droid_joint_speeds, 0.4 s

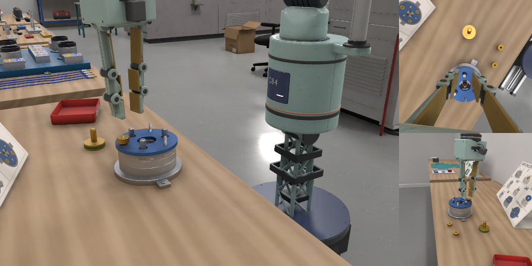R joints -25 48 81 0 51 97, 849 382 987, -1 -1 -100, -95 -32 1, 36. Torso joints 163. Camera 1084 1135 1231, -44 -82 -37, -88 48 -1

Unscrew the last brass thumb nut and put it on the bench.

[-0.06, 0.16, -0.31, 0.00, 0.16, 1.50, 0.80, 0.000]
